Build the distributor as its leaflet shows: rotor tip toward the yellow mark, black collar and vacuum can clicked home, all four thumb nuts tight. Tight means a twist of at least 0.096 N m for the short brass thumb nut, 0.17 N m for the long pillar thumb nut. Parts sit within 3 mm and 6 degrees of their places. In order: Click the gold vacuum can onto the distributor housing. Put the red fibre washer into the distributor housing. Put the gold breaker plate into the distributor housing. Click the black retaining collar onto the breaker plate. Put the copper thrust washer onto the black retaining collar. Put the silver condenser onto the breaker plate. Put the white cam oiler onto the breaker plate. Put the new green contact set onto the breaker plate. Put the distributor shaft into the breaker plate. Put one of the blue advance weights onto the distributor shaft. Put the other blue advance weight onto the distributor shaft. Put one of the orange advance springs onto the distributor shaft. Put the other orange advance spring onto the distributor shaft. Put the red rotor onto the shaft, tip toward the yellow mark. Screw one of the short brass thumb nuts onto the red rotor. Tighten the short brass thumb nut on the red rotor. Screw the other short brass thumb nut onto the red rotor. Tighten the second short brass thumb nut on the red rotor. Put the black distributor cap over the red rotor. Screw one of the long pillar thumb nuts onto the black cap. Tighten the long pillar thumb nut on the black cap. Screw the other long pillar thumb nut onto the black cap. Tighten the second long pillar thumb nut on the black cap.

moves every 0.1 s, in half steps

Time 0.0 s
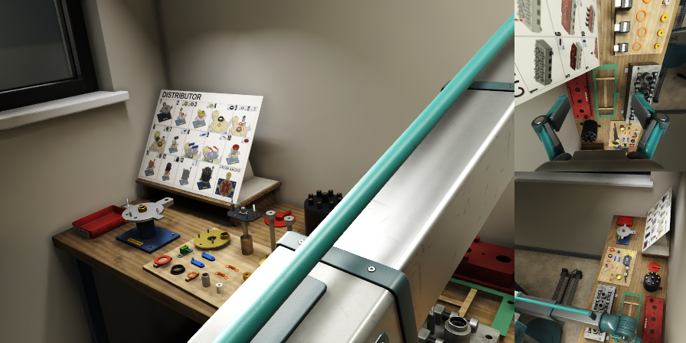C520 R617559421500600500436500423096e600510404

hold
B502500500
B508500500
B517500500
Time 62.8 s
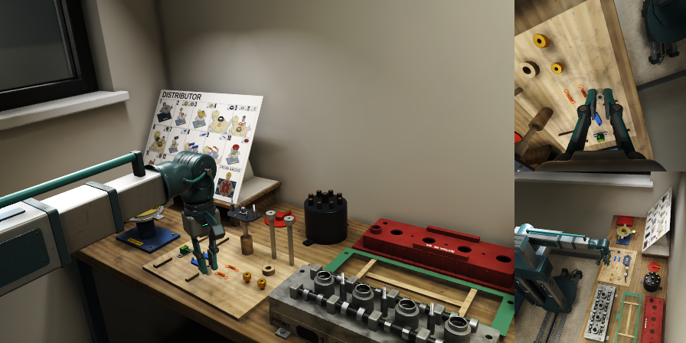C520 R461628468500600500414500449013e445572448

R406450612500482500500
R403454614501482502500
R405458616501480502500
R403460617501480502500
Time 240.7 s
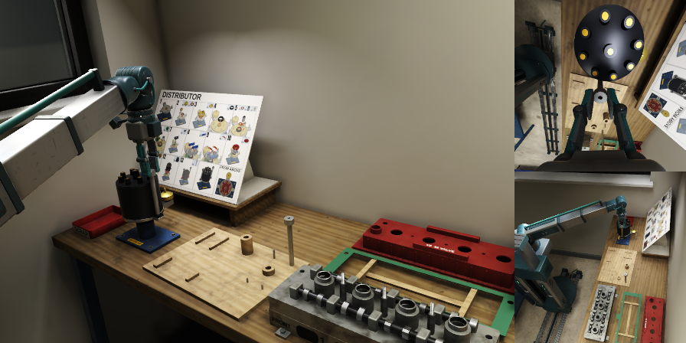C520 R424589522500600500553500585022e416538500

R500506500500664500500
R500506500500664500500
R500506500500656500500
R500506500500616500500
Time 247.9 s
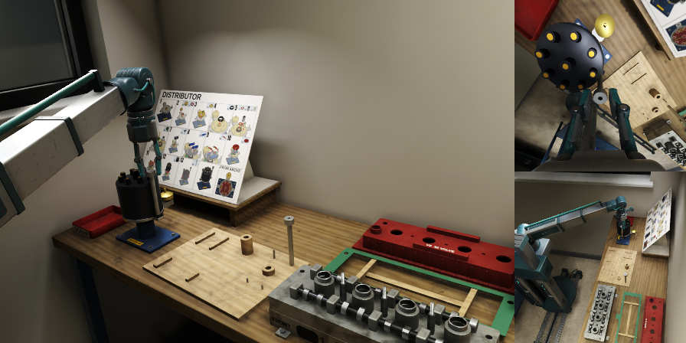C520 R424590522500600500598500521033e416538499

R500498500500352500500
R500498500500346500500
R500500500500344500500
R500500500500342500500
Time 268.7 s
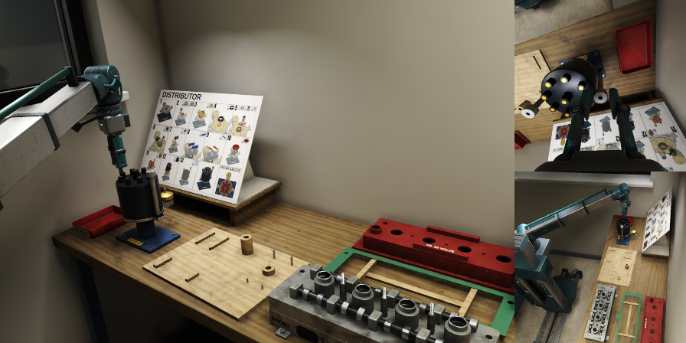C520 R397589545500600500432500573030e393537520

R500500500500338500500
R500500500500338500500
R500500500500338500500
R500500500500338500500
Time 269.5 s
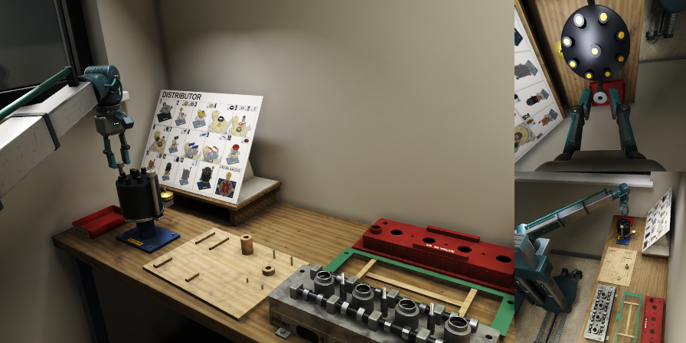C520 R397589545500600500440500420030e393537520

R500500500500338500500
R500500500500338500500
R500500500500338500500
R500500500500338500500
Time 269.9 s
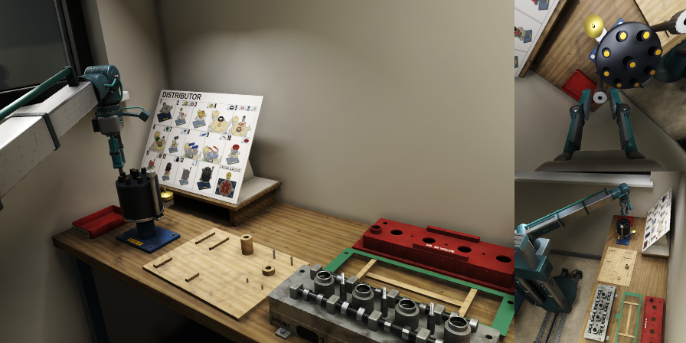C520 R397589545500600500522500402030e393537520

R500500500500336500500
R500500500500344500485
R500500500500378500500
R500500500500428500500
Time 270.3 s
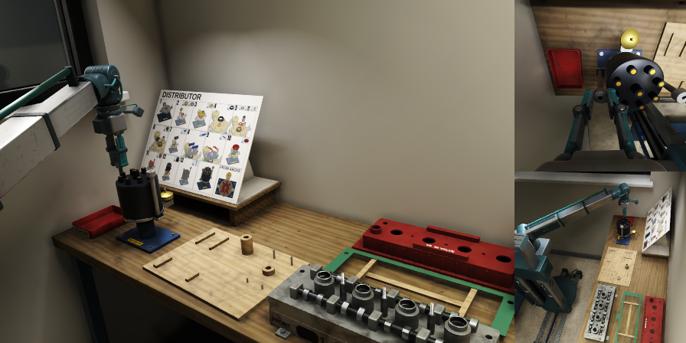C520 R397589545500600500584500445023e393537521

R500502500500508500500
R500502500500578500500
R500504500500628500500
R500504500500652500490
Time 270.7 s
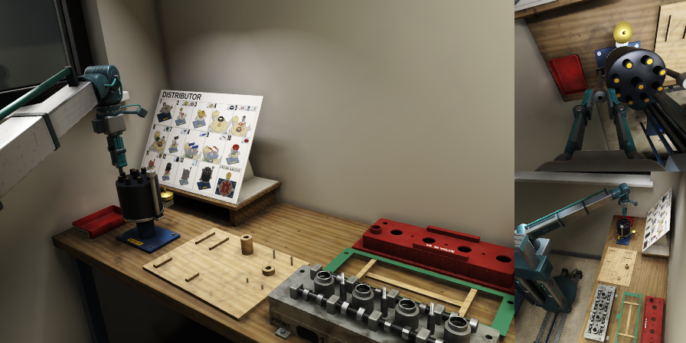C520 R397589545500600500559500419022e393537521

R500506500500660500500
R500506500500664500500
R500506500500664500500
R500506500500666500500
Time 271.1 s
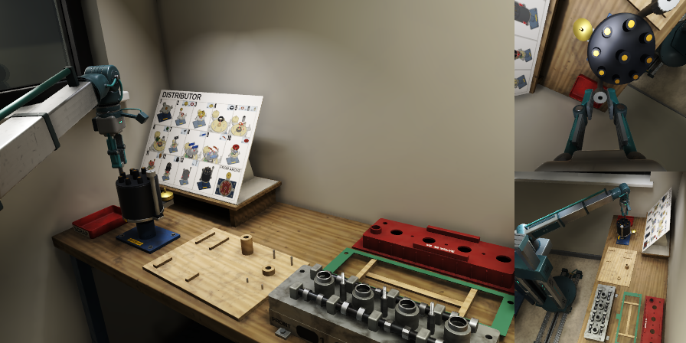C520 R397589545500600500477500403022e393537521

R500506500500666500500
R500506500500666500500
R500506500500664500500
R500506500500664500500
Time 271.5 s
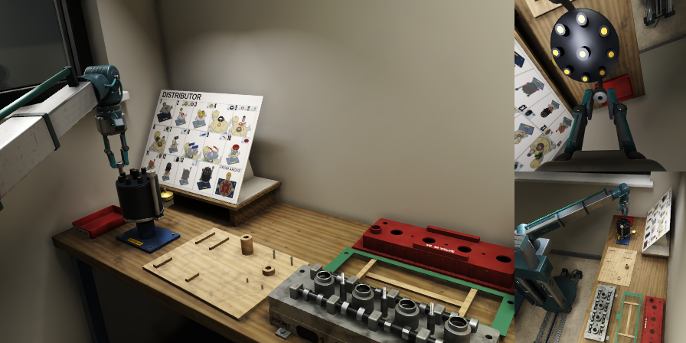C520 R397589545500600500410500456022e393537520

R500506500500664500500
R500506500500666500500
R500506500500666500500
R500506500500666500500
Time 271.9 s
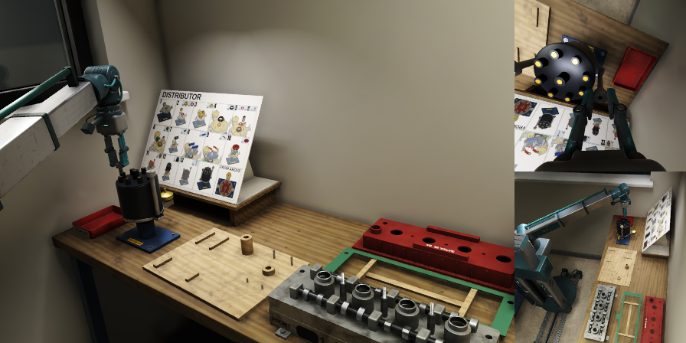C520 R397589545500600500409500541022e393537520

R500506500500666500500
R500506500500666500500
R500506500500664500500
R500506500500664500500
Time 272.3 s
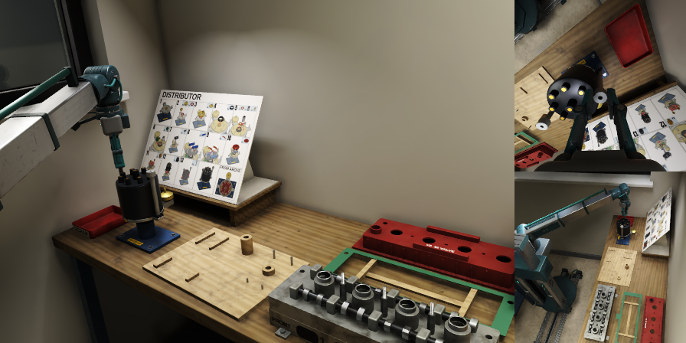C520 R397589545500600500474500597022e393537520

R500506500500664500500
R500506500500666500500
R500506500500666500500
R500506500500666500500
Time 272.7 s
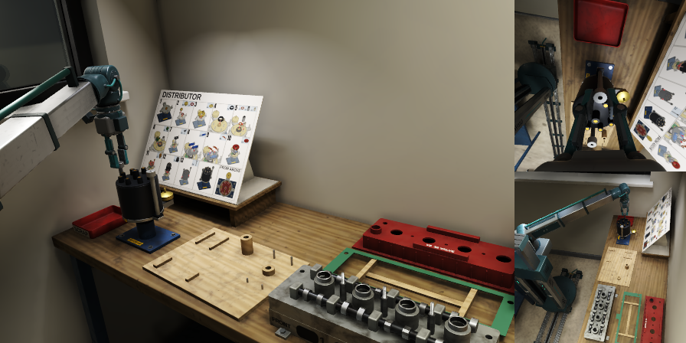C520 R397589545500600500558500582022e393537520

R500506500500666500500
R500504500500656500500
R500504500500616500500
R500504500500568500500
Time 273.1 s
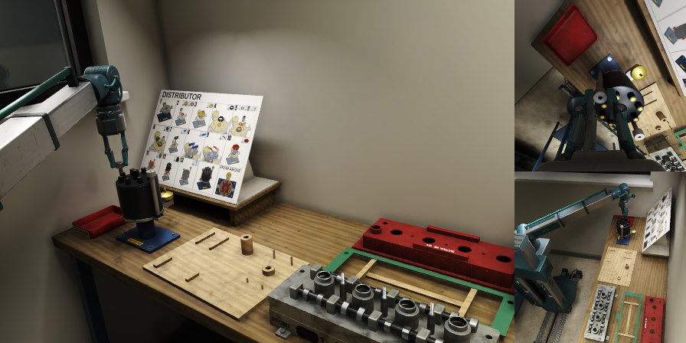C520 R397589545500600500598500519022e393537521

hold
hold
hold
hold
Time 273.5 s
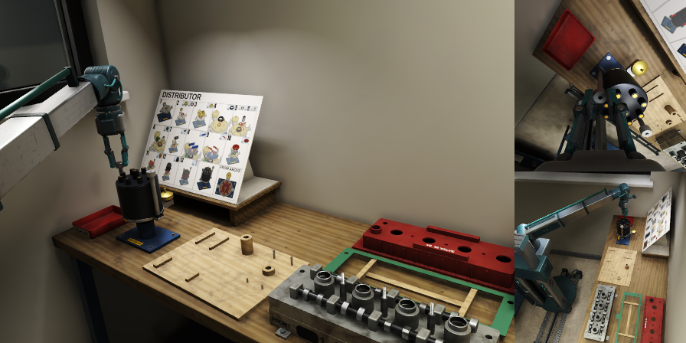C520 R397589545500600500599500511022e393537521

R500502500500452500510
R500502500500404500508
R500500500500362500500
R500498500500346500500
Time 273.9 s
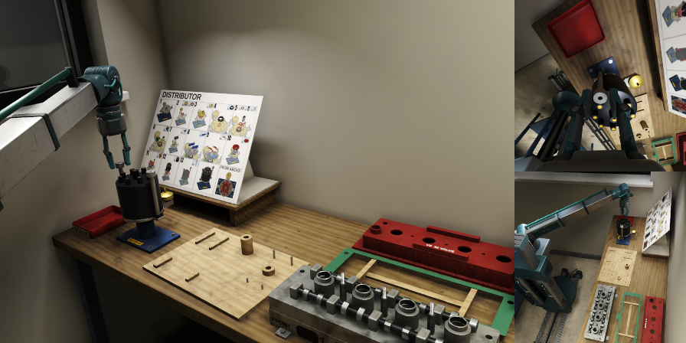C520 R397589545500600500583500556030e393537520

R500498500500340500500
R500500500500338500500
R500500500500338500500
R500500500500338500500
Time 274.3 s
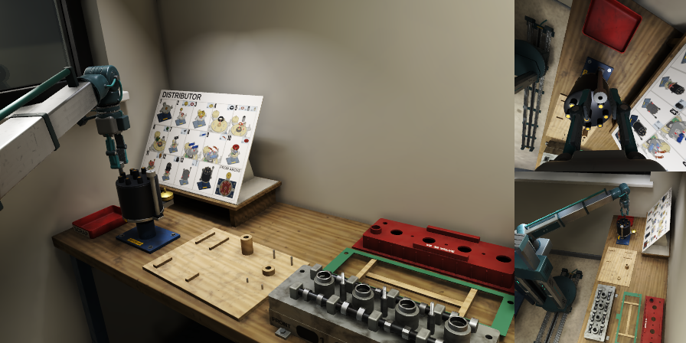C520 R397589545500600500512500599030e393537520

R500500500500338500500
R500500500500336500500
R500500500500336500500
R500500500500336500500
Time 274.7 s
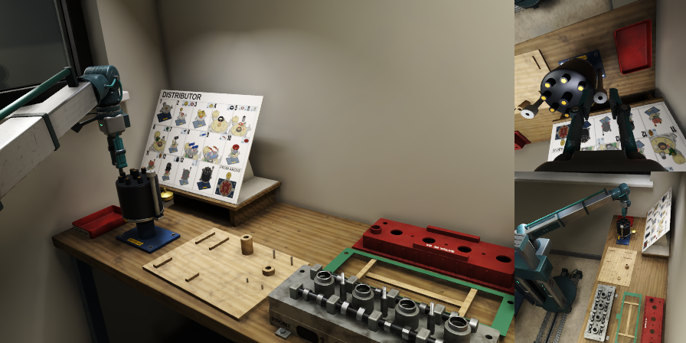C520 R397589545500600500432500573030e393537520

R500500500500338500500
R500500500500338500500
R500500500499338498500
R500500500499338498500
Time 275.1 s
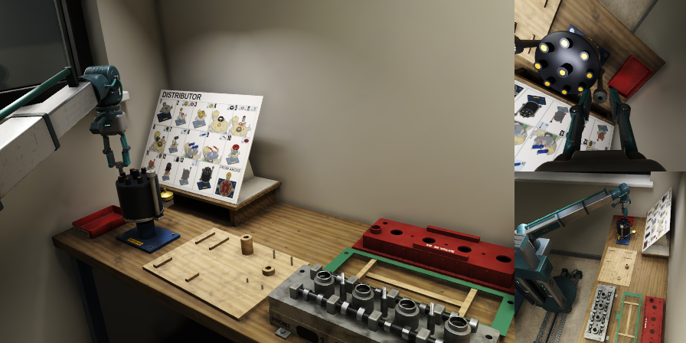C520 R397589545500600500400500495030e393537520

R500500500500338500500
R500500500500336500500
R500500500500336500500
R500500500500336500500
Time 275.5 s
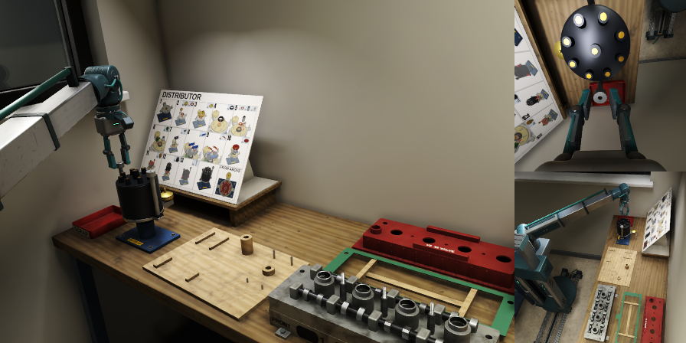C520 R397589545500600500440500420030e393537520

R500500500500338500500
R500500500500338500500
R500500500500338500500
R500500500500338500500
